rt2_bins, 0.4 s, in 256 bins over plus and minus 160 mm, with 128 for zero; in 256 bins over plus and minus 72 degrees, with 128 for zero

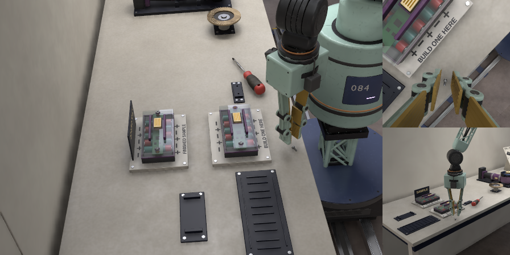R 500 -322 50, 0 0 -100, -55 84 0, 22. Camera 1418 -556 933, -74 -1 -68, 4 100 -6

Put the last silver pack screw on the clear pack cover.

0 128 128 110 128 128 127 228
